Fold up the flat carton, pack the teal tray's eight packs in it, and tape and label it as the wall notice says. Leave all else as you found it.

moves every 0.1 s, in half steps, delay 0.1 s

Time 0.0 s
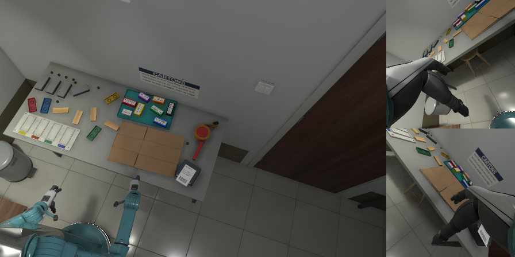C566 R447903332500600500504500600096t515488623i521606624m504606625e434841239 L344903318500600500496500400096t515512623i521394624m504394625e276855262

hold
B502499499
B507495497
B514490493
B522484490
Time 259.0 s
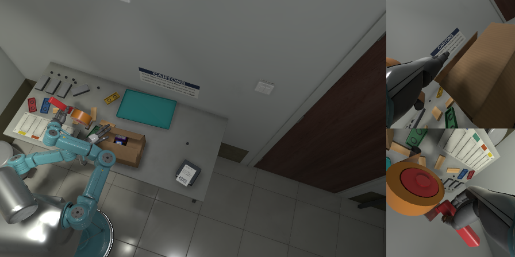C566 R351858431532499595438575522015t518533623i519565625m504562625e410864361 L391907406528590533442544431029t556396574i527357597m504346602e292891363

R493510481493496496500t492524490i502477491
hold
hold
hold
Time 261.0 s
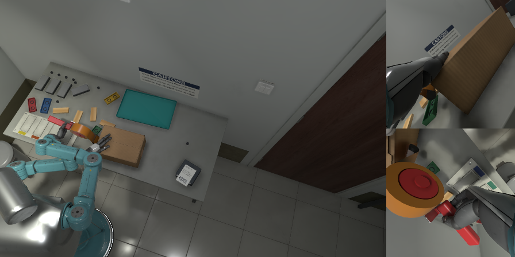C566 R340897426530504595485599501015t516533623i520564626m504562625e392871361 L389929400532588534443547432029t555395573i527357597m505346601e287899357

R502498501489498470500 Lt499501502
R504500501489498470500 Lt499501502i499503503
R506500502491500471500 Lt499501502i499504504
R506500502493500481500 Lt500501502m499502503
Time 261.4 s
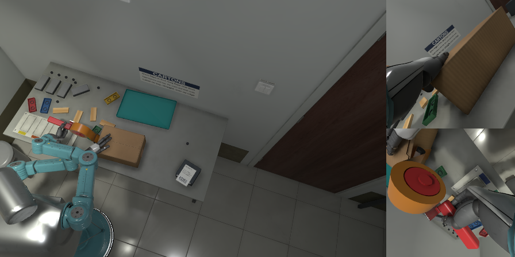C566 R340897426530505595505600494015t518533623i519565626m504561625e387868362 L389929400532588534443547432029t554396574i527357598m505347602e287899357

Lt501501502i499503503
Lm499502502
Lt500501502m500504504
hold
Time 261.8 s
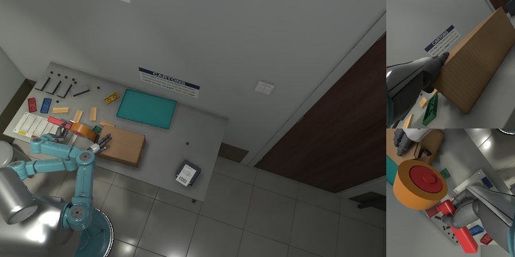C566 R340897426529505595509599492015t519533623i519566626m504561625e386868362 L390929400532588535443547432029t556396574i526357597m504347602e288899357

R509492508496502489500 Lm500502502
R511484512496502483500 Li500503502m500502502
R509488511496500486500 Li500502502
R506500505
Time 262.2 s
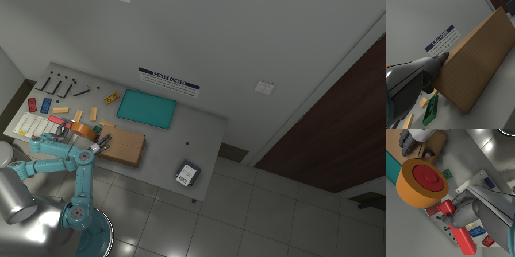C566 R341895427530504595514599491015t520533623i519566626m504560625e385866362 L390929400531588535443547432029t556396575i526357597m504347602e288899357

R506512502 Lm501502502
R506520500 Li500503504
R507524501
R506524502 Li500503503
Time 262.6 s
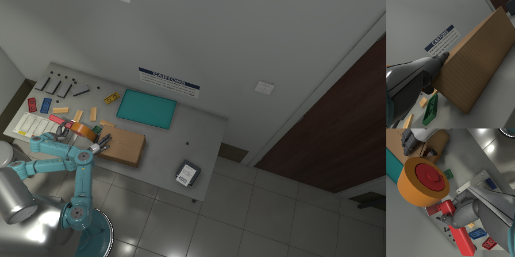C566 R341897427530504595515598491015t520533623i518566626m504560625e385867362 L389929400531589534443546432030t556396575i527357597m504346601e288899357

R506524502
R504522501
R504522501i502476490m501494497 Lm500502503
R506522502 Li500503504
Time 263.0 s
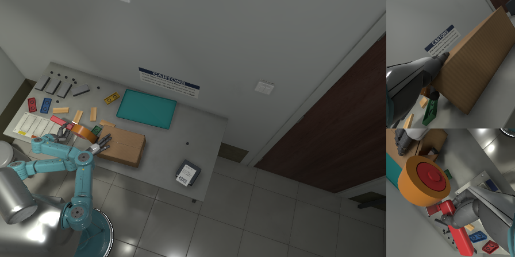C566 R341902428530504595515598491015t520533623i519566626m504560625e384869361 L389929400531589534443546432029t556396575i527357597m504346601e288899357

R506518502 Lm500503503
R506512502498500499500 Lt499500501m500502502
R504504501502500510500i500476492 Li500503503
R504498501506500524500 Lm500503503
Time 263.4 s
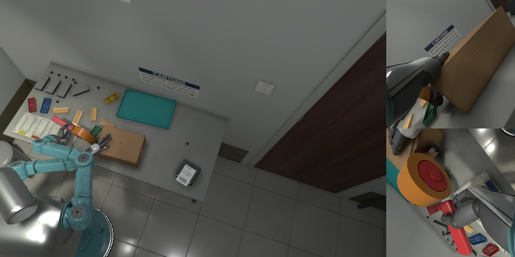C566 R341905428530504595515599491015t521533623i521567626m505561625e384871360 L389929400531589535443547432030t556396575i527357597m504346602e288899357

R503498503507500532500 Lt500501501
R502496501508500533500i499475491
R497482500508498525500e533498502 Lt499501501
R496464499507496519500e529488503
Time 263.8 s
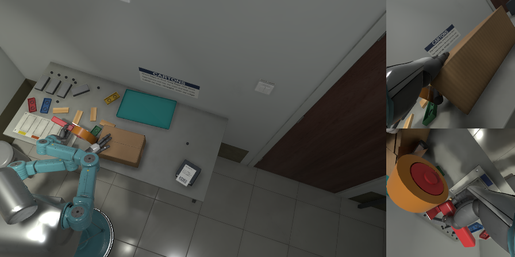C566 R341904428529505596490599498016t515534623i521566626m505564626e393873360 L389929400531589534443546432029t556396574i527357597m505347602e288899357

R500440497507496522500e536484504 Lt499500501
R507420495509496529500t491522490i500475490m500489496e544482504 Lt502501501i499502503
R515406495510498532500e550478503
R524398494510500532500e551474502 Lt500500501m499503504
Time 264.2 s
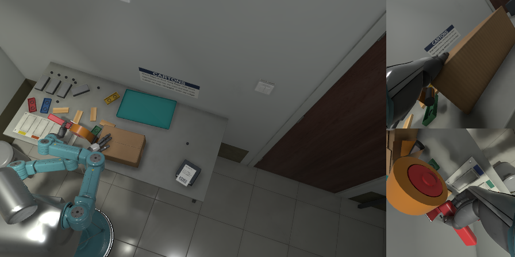C566 R341893427526504597474596503016t515534623i520566626m505564626e399870361 L389929400531589534443546432029t555396574i527357597m505347602e288899357

R531396495508500531500e550472500
R535396493509500529500e548474499 Li499503503
R538398493508500528500e544474498 Lt500501502
R541404493506502526500e544474495 Lm500503503
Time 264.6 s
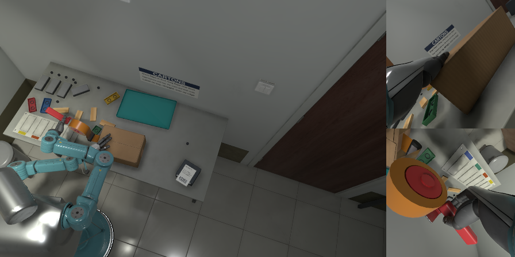C566 R346871425524503597451587509016t514533623i520565626m505563626e410865361 L390929400531589535443546432029t555396574i526356597m504346602e288899357

R552416489506502521500 Lt501501502i500502502
R566434485505500515500 Lt501501501i500502502
R584460482502500510500 Lt502501501
R595480479t494522491 Lt500501501m501503504
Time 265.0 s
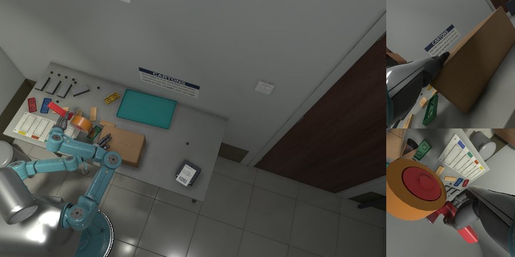C566 R357853422524503597437576513016t512533623i520565626m505563626e420861359 L390929400531589535443546432030t556396574i526357597m504346602e288899357

R603496475 Lt501501502
R606502475 Lt500501502
R606504475 Lt499501502m501502503
R606504475498502496500t496523491 Lt500501501m500502502
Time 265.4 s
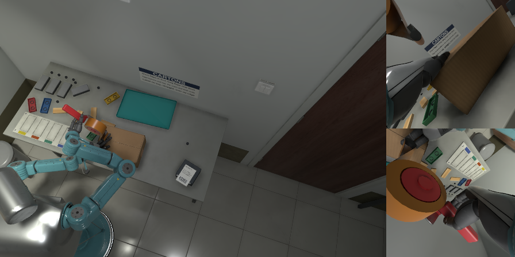C566 R381851416524503597435575514016t512533623i520564626m505563626e443862344 L390929400531589534443546432030t557397575i527357597m505346602e288899357

R606504475 Lt499501501
R604506474498500496500 Lt499501501m499503503
R604508474498500496500 Lm499503503
R600514475497500495500 Lt501501501m499504504
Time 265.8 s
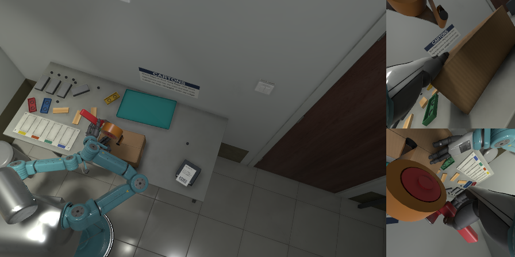C566 R401852410524503597437576514016t512532623i520564626m505563626e456861330 L389929401531589534443546432030t555396574i528356597m505346601e288899357

R590526477497500492500 Lt503502501
R578538483498500490500
R559540487498502490500
R539534491497502492500t497523492 Lt504502501m498504504
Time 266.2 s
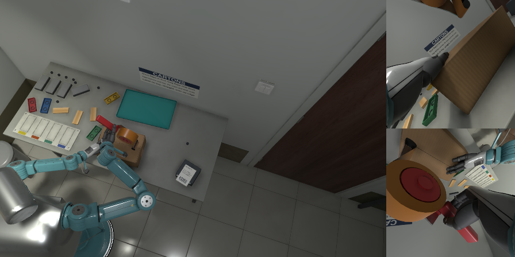C566 R420857405524503597440579512016t512532623i520564626m505563626e466858308 L389929401531589534443546432030t555396574i528357597m505346602e288899357

R518520497497500495500 Li498502503
hold
Lm498504505
Li498503503
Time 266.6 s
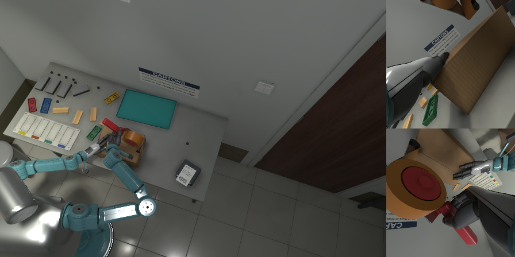C566 R425861404524503597442581512016t514532624i520564626m505562625e468856303 L389929401531589534443546432030t556397574i527356597m505347601e288899357

Li498504503
Li498503503m497504504
Lt502501501i499502502
R502502504 Li499502503
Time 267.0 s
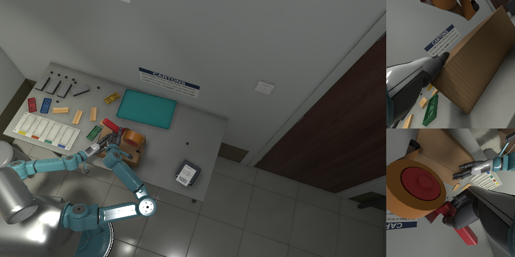C566 R425861404524503597442581512016t514532624i520564625m505562625e467856303 L389929401531589534443546432030t556397574i526357597m505347602e288899357

Lt501501501i499502502
Lt498500501
hold
Lt500501501
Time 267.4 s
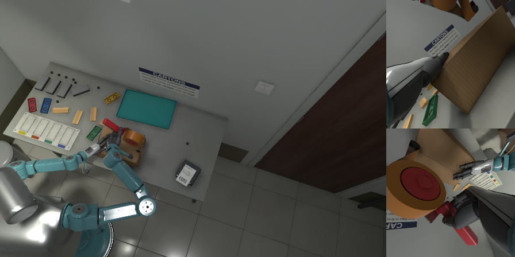C566 R425862404524503597442581512016t514532624i520564625m505562625e467856303 L390929400531589534443546432029t555396574i526357597m504347602e288899357

Li500503503m498504505
R502516501503498500500
R504538501506494505500 Lt502502501
R503540500508492515500t496524490m499491496 Lt503502501i500503504
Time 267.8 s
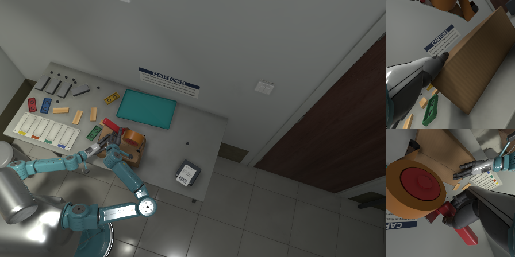C566 R425863404524502597442580512016t514532624i520564625m505562625e468856302 L390929400531589534443546432029t554396574i526357597m504346602e288899357

R503526500510496525500 Lm499504504
R502512501510500532500 Lt505503501
R502508501508500536500 Lt503502501i500503503
R500506500508500536500t498525490i501480492m501492497 Lt497499501
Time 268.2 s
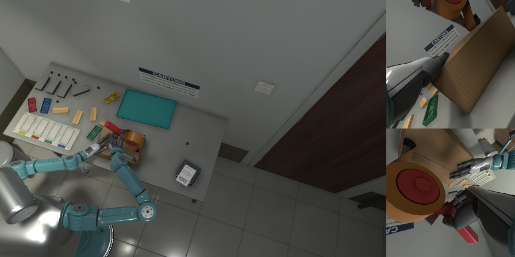C566 R425869405521499598426565517016t512531624i520562625m503562625e469853293 L389929401531589534443546432030t555397574i527357597m505347602e288899357

R501506498508502536500 Lt501500501
R502506501508502536500t503526490i500483493 Lt501501501
R500506503508502536500i498486494 Lt498500501
R499506502508500533500t507526491i497488495m500490496
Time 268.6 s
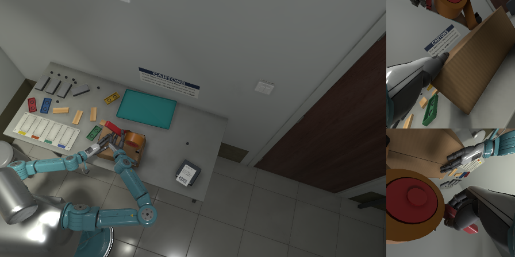C566 R425869404522498597413545521015t507530623i523559624m504563625e469852291 L390929400531589534443546432030t555396574i526357597m504346602e288899357

R496506502507500529500 Lt499500501
R492506503504500520500t511525492i498488495m500488496 Lt499500501i500502503
R488504505502502510500t513525492 Lt499500501
R479502509t515524492 Lt498500500
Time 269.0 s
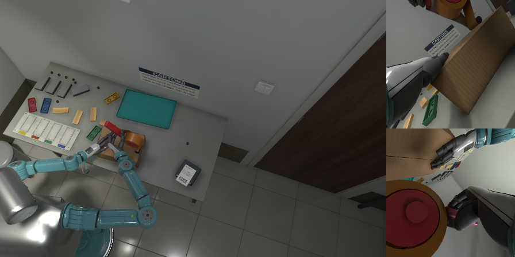C566 R424870404523498597406526523014t503531623i521557624m504564626e469855290 L390929400531589534443546432029t554396574i526356597m504346602e288899357

R471502512
R460502513500500503500t517524492 Li500503503m500504505
R453502515 Lt500500501
R446502517t519524492i500490496 Lt501500501
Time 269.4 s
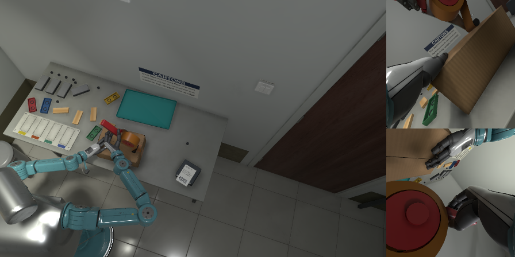C566 R418870406524497597406525523015t503531623i521557624m505564626e468861294 L390929400531589534443546432029t552396574i527356597m504346602e288899357

R439502519500498503500t520524492m499488495 Lt502501501m500504504
R439502519t520525492i499491496 Lt498500501m500505505
R441502520t521525492 Li501503503
R457502513
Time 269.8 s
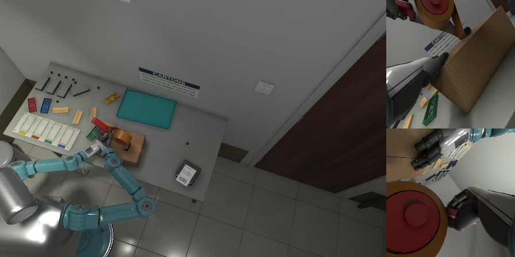C566 R406870409523497597406524523015t504530623i522556624m504564626e464871304 L390929400531589534443546432029t553396574i526356597m504346602e288899357

R481502507t522525491
hold
hold
R496504505503500503500t522527491m500489496 L496484502
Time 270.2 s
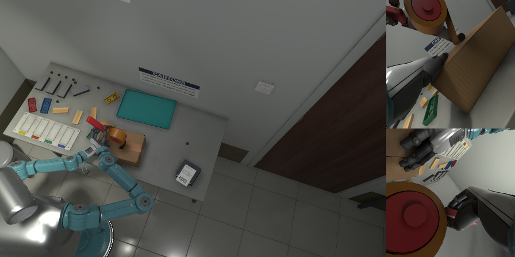C566 R400870411523497597406525523015t505529623i521556623m504564625e461875309 L390929400531589535443546432029t552395574i526357597m504347602e288899357

R491504508507498501500 L497452495498498506500m501505505
R485502508509498502500t523528490e492516506 L501450459496490505500t500499500i501501502e515490505
R479502506509498502500 L505474417495480503500t503500500i500498498m500497497e530494496
R462502510504498501500 L508494396493476505500t504501499m500496496e541494493
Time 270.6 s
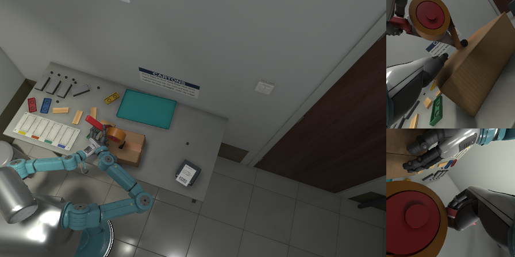C566 R398870412522493597406525523016t505529623i521556623m504564625e459877311 L389922394526590534445543428025t552395575i527358599m505351607e290897358

R444504516 L507498400495478506500m500496496e548500484
R435502521502500501500 L504498437497486503500t502501500e534504482
R435504518500500500500 L501500477499494502500t499499500
R435504518 L500500497t500499500
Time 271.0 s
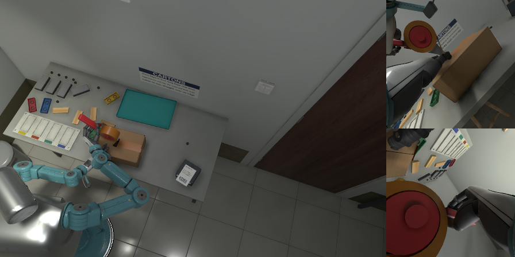C566 R388870415521491597406526523016t506529623i521556623m504564625e453883319 L390922378520592534454540421030t557397574i527357597m505347602e297898355

R435502518500500500500
R436504516
R440504515500500500500 Lt498499500
R449504514498500496500 Lt500501500
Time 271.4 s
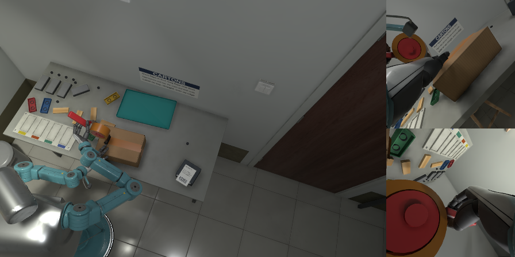C566 R374871418521491597407528523016t506529624i521556623m504564625e442888330 L390922378519592534454539420029t556396574i527357597m505347602e297898355

R456504512498498493500 Lt500501500
R465504510498498487500 Lt500500501
R476502506496500480500 L500504500t498499500
R489500504494500474500 L500516500t499499500
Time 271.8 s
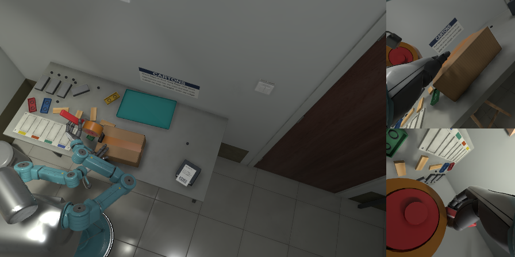C566 R364872421520492598410538521016t508529624i521557623m504563625e434887339 L390922378519592534454539420030t557397574i527357597m505347602e297898355

R497498503492498469500 L500530500
R502498501492498467500 L502536501t501500500
R503496500490500465500t517530488i499489496 L500536500t501500500
R503498500490500465500 L500536500t499500500
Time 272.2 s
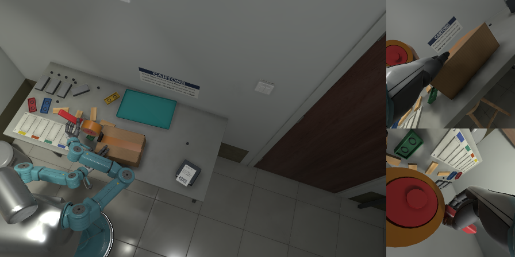C566 R363871421517493598420557518016t513529624i521559624m504562625e434881344 L390927378519592534454539420029t557396574i527357597m505347602e297899353

R502498501492500469500 L500536500t501500500
R502500501494500482500t512528488i499485494m500492496 L499532502t499500500
R502500501 Li500504505m500504505
R503500503500500500500t508527489 Li501504506
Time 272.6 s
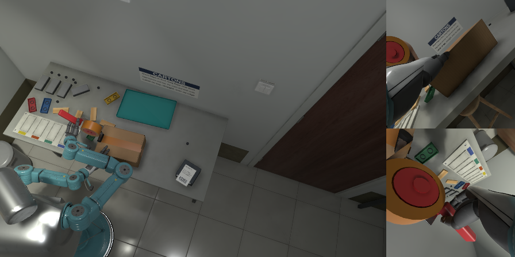C566 R363871421516495599435574515016t519530624i521562625m503561625e432874348 L390931378522591537455543421035t557397574i527351590m504341595e296901352

Li501505507
R502500501500498503500 Lm501506508
R510496498502498510500 Li501508511m501508510
R524490494506498518500t506528489i499483494m501493497 Li501509511m501508511
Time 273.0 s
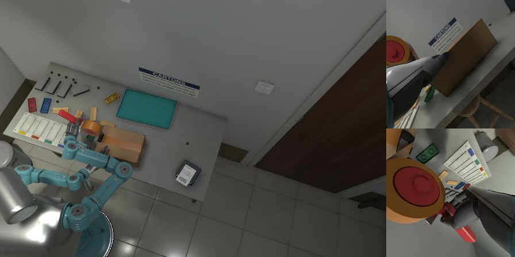C566 R363871421516495599435575514016t519531624i521562625m503561625e432873348 L390931378522590537455543422036t556396574i527351589m504340594e296901351

R539484488508498528500 Li500510512m501509512
R550482488510498535500 Li500510512m501510512
R556482487510498538500 Li500510512m500512514
R559484487510500538500 Li500511512
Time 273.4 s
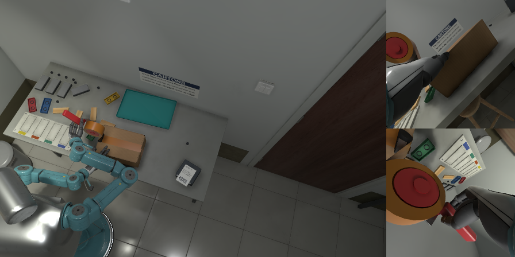C566 R370867419515492599423561517016t518531624i520562625m503561625e441876341 L390931378522590538456544422034t556396574i527352591m504342596e296901352

R561488487510500538500t506527489 Li500512513m501513514
R561492487510500538500 Li500513513m501513514
R561496487509502539500 Li500514514m501514514
R561500487509502539500 Lm501515515
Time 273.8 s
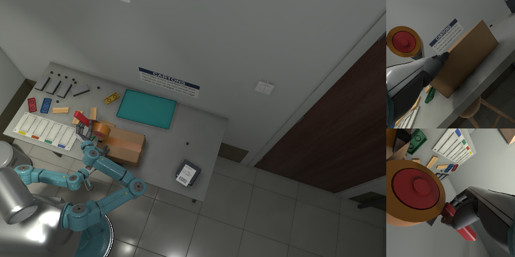C566 R382863416517490598410538520016t517530624i520561625m503561625e451878326 L390930378523590538456544422032t556396574i527354594m504344598e296901352

R563504488510502538500 L496524499m501516515
R563508488510502538500 Li500513513m501516515
R561506487512502539500t503526490 Li500514513m501516515
R561500487512502539500t496524491i501480493m501497499 Li500514514m501516515
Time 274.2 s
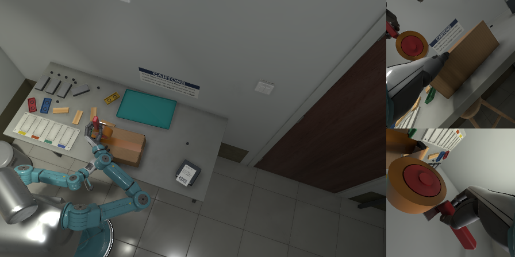C566 R395864412522489597403510523014t524532624i519563626m503558624e456883311 L391930378523589538456545422031t556396574i527355595m504345600e296901352

R563498485510502538500t493523491i501479492 Lm501516515
R564496487508502536500 Li500514514m501516515
R570496486508500536500t495523491i499481492m500494497
R578498483510500538500 Lm501517516
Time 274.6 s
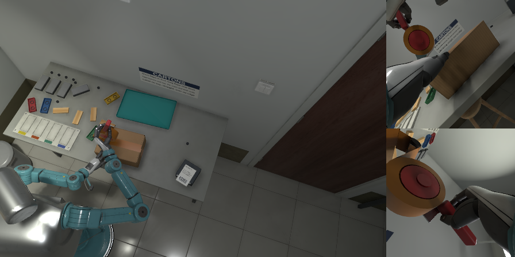C566 R409864409526489596405482523015t520532624i521563626m504561625e454890297 L391930378523589539456545422030t556396574i527356596m504346601e296901352

R591498480510502538500
R600498478510502535500t499527489m501492497 Li500515513
R605498476508502533500t500528489
R606500475508502531500i499483494
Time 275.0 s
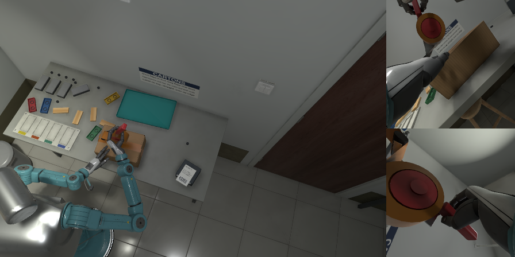C566 R427864405528490595413456521016t516530624i521561625m503561625e451895286 L391929378523589539456545422030t556396574i527356597m504346601e296901352

R607502476506500526500 Li500514513
R607504476506500521500 Li500515513
R607504476506502518500
R607504476505502515500e518470482 Lm501517516
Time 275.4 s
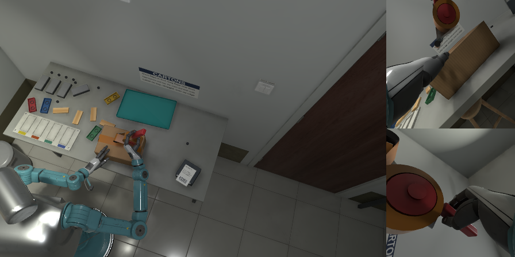C566 R450864399530491595423439518016t514530624i521560625m504562625e453892278 L391929378523589539456545422030t556396574i527357597m504347602e296901352

R607504476504502514500t503527489i499486494m500490496 Li500515514
R607506476502502513500
R607508476502500513500t504526490
R605510476504500514500t505528489i499487495 Li500514513
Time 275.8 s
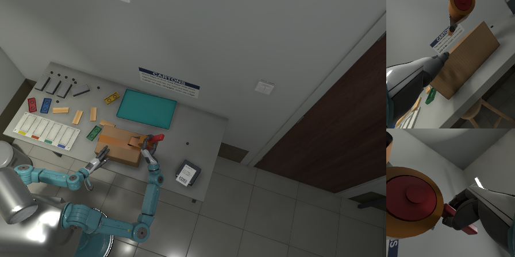C566 R473866393531491595430431517016t513530624i521560624m504562625e457885275 L391929378523589539456545422029t556396574i527357597m504347602e296901352

R596516480502502513500
R584528482502502510500t506530488i499487495 Lm501516515
R560544488502502507500
R538560493500500506500 Li500513513
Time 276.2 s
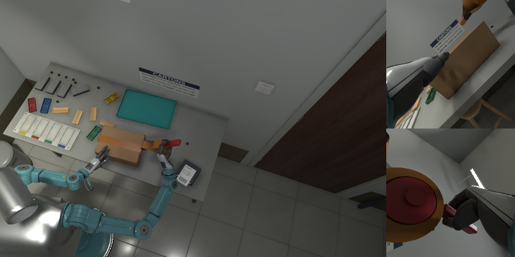C566 R495871388532492594436425515016t513529624i522559624m504562625e460882280 L391929378523589539456545422029t556396574i527357597m504347602e296901352

R520570498 Lm501516514
R510572501500502503500
R503562503t507529489 Li500514513
R502544501 Li500515513
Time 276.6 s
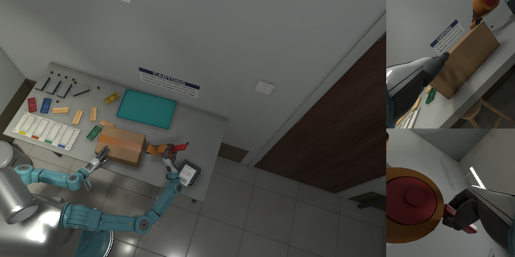C566 R498883387532492594437424515016t513529624i522559624m504562625e458886285 L391929378523589539456545422030t556396574i527357597m504347602e296901352

R502522501
Li500514512
Li500513512
hold
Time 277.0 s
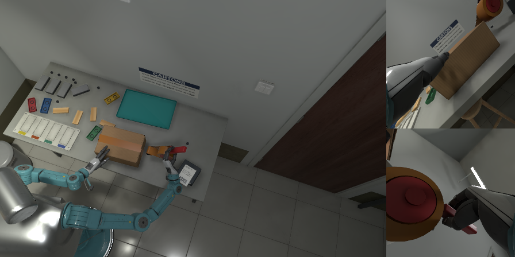C566 R499889387533492594437424515016t513529624i522559624m504562625e456888288 L391929378523589539456545422029t556396574i527357597m504347602e296901352

R499500502 Li500513512
R482508503499498507500
R465516504501498514500 Li500513512
R470514504505500525500 Lm501516515
